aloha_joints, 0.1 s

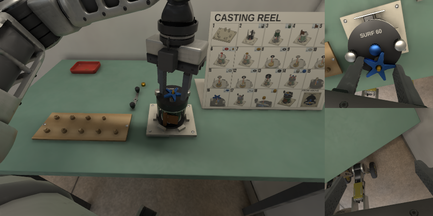R joints 130 64 -103 95 -71 112 -148, 400 -357 1075, 0 0 -100, 0 -100 0, 110. L joints 100 35 -79 111 104 -102 -109, 376 105 991, 0 -1 -100, -13 -99 1, 47. Torso joints 328. Base. Head 22 45. Camera 115 30 1203, 65 26 -71, 37 -93 0
[1.753, 0.608, -1.378, 1.933, 1.824, -1.786, -1.905, 0.43, 2.263, 1.124, -1.793, 1.654, -1.234, 1.947, -2.580, 1.00, 0.328, 0.000, 0.000, 0.000, 0.379, 0.790]

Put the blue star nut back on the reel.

[1.760, 0.606, -1.385, 1.930, 1.829, -1.784, -2.413, 0.34, 2.264, 1.122, -1.792, 1.651, -1.233, 1.949, -2.580, 1.00, 0.327, 0.000, 0.000, 0.000, 0.379, 0.790]
